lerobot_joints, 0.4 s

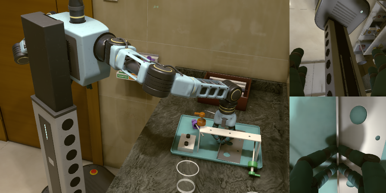R joints 82 106 -101 91 -88 71 -131, 292 -612 842, 0 0 -100, 44 -90 0, 0, tips 19 -6 130, 19 7 130, -19 7 130, -19 -6 130. L joints -40 40 9 137 -112 106 -31, 155 227 791, -41 -39 -83, 54 -83 12, 112, tips 19 66 131, 19 -66 131, -19 -66 131, -19 66 131. Torso joints 669. Base. Camera -650 -1152 1644, 59 63 -51, 73 -68 1
{"right_j1.pos": 81.6, "right_j2.pos": 105.9, "right_j3.pos": -100.6, "right_j4.pos": 91.2, "right_j5.pos": -88.2, "right_j6.pos": 71.3, "right_j7.pos": -131.5, "right_grip.pos": 0, "right_thumb_x.pos": 18.5, "right_thumb_y.pos": -6.4, "right_thumb_z.pos": 129.9, "right_index_x.pos": 18.6, "right_index_y.pos": 6.7, "right_index_z.pos": 129.9, "right_middle_x.pos": -18.6, "right_middle_y.pos": 6.8, "right_middle_z.pos": 130.0, "right_ring_x.pos": -18.6, "right_ring_y.pos": -6.3, "right_ring_z.pos": 130.4, "left_j1.pos": -40.4, "left_j2.pos": 39.7, "left_j3.pos": 9.5, "left_j4.pos": 137.1, "left_j5.pos": -111.7, "left_j6.pos": 105.5, "left_j7.pos": -31.5, "left_grip.pos": 100, "left_thumb_x.pos": 18.6, "left_thumb_y.pos": 66.1, "left_thumb_z.pos": 131.0, "left_index_x.pos": 18.6, "left_index_y.pos": -66.1, "left_index_z.pos": 131.0, "left_middle_x.pos": -18.6, "left_middle_y.pos": -66.1, "left_middle_z.pos": 131.0, "left_ring_x.pos": -18.6, "left_ring_y.pos": 66.1, "left_ring_z.pos": 131.0, "t1.pos": 669.1, "forward.pos": 0.0, "left.pos": 0.0, "turn_left.pos": 0.0}

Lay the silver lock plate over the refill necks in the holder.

{"right_j1.pos": 82.5, "right_j2.pos": 106.4, "right_j3.pos": -94.8, "right_j4.pos": 96.5, "right_j5.pos": -89.4, "right_j6.pos": 77.9, "right_j7.pos": -130.3, "right_grip.pos": 0, "right_thumb_x.pos": 18.5, "right_thumb_y.pos": 29.8, "right_thumb_z.pos": 98.4, "right_index_x.pos": 18.6, "right_index_y.pos": -38.9, "right_index_z.pos": 77.1, "right_middle_x.pos": -18.6, "right_middle_y.pos": -38.9, "right_middle_z.pos": 77.2, "right_ring_x.pos": -18.6, "right_ring_y.pos": 40.9, "right_ring_z.pos": 73.7, "left_j1.pos": -40.5, "left_j2.pos": 39.7, "left_j3.pos": 9.5, "left_j4.pos": 137.0, "left_j5.pos": -111.7, "left_j6.pos": 105.5, "left_j7.pos": -31.6, "left_grip.pos": 100, "left_thumb_x.pos": 18.6, "left_thumb_y.pos": 66.1, "left_thumb_z.pos": 131.0, "left_index_x.pos": 18.6, "left_index_y.pos": -66.1, "left_index_z.pos": 131.0, "left_middle_x.pos": -18.6, "left_middle_y.pos": -66.1, "left_middle_z.pos": 131.0, "left_ring_x.pos": -18.6, "left_ring_y.pos": 66.1, "left_ring_z.pos": 131.0, "t1.pos": 669.3, "forward.pos": 0.1, "left.pos": 0.1, "turn_left.pos": 0.0}
